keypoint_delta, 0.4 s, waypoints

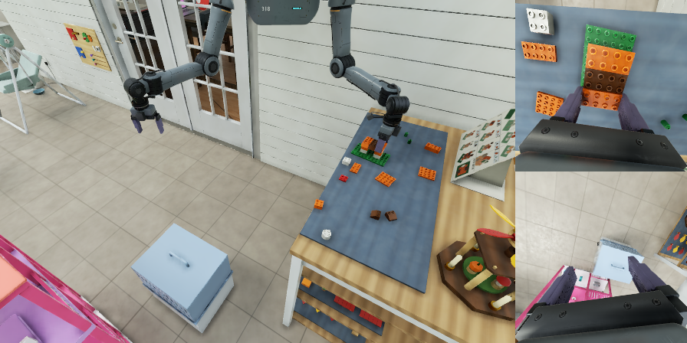R -519 691 1004, 0 100 0, 100 0 -6, 94. L 554 756 935, 0 100 0, 63 0 78, 63. Base. Camera 1698, -2 70 72, 100 2 0

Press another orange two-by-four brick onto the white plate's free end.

R500500501 L499510503494501492506501507 B500500500
